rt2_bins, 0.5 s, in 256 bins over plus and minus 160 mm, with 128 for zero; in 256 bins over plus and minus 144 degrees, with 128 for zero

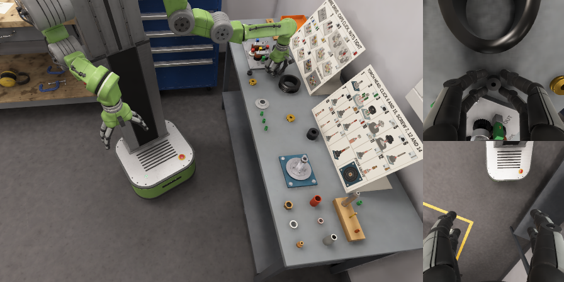R 331 -161 965, -1 0 -100, 0 100 0, 126, tips 18 -74 147, 18 74 147, -18 74 147, -18 -74 147. L 265 654 816, 0 0 -100, -3 -100 0, 20, tips 19 18 147, 18 -18 146, -18 -18 147, -18 18 147. Base. Camera 953 -222 1761, -45 32 -83, 55 83 2

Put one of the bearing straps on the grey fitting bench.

0 128 128 128 128 128 128 0 128 128 128 128 128 128 128 128 128 128 128 128 127 128 158 128 128 128 214 128 128 128 128 128 128 128 128 128 128 128 128 128 128 128
